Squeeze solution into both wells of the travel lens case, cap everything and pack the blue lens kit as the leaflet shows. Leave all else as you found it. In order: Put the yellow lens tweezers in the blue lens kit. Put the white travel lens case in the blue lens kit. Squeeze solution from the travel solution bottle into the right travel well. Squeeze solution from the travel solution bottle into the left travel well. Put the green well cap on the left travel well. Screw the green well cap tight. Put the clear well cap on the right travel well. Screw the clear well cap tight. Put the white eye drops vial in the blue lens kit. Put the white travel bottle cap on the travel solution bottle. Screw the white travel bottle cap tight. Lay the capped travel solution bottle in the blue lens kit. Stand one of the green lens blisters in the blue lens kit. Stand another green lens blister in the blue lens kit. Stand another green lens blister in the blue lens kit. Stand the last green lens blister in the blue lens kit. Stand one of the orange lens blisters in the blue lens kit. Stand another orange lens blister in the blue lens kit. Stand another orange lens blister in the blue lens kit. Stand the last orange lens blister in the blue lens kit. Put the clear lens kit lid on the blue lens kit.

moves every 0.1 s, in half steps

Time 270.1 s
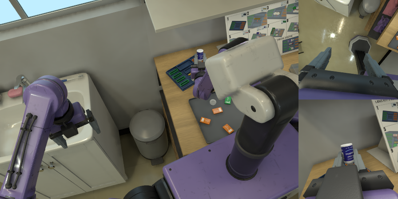C555 R532724466507503600600500493030e548644385 L426658331500600500592500539094e405643260

hold
hold
hold
hold
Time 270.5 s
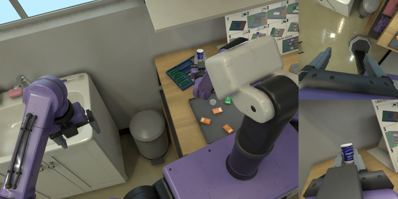C555 R532724466507503600600500493030e548644385 L426658331500600500592500539094e405643260

hold
hold
hold
hold
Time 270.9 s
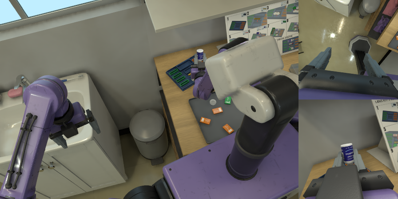C555 R532724466507503600600500493030e548644385 L426658331500600500592500539094e405643260

hold
hold
hold
hold
